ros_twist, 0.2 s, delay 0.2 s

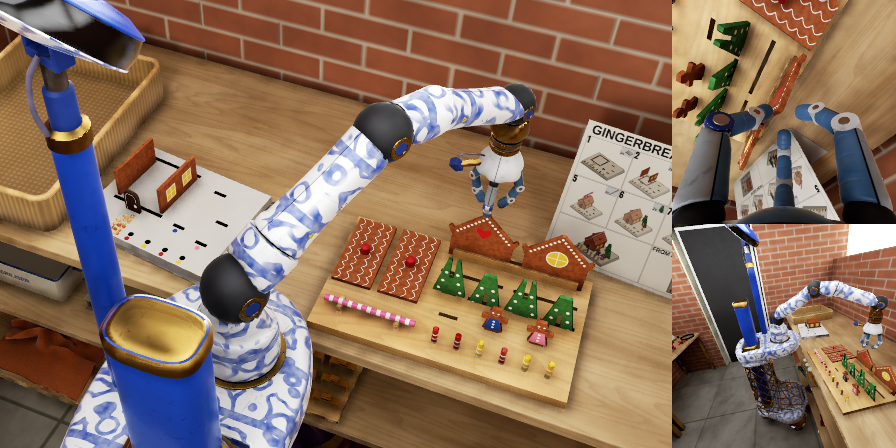R 560 -319 990, 0 2 -100, 100 1 0, 30, tips 0 -23 146, 19 12 146, -20 12 146. Base. Camera -738 -435 2216, 66 22 -72, 35 -94 3

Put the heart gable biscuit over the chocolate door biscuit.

twist: {linear: {x: 0.000, y: 0.000, z: 0.000}, angular: {x: 0.00, y: 0.00, z: 0.00}}
gripper: {position: 0.030}
thumb: {thumb_x: 0.000, thumb_y: 0.000, thumb_z: 0.000}
index: {index_x: 0.000, index_y: 0.000, index_z: 0.000}
middle: {middle_x: 0.000, middle_y: 0.000, middle_z: 0.000}
cmd_vel: {linear: {x: 0.000, y: 0.000}, angular: {z: 0.00}}
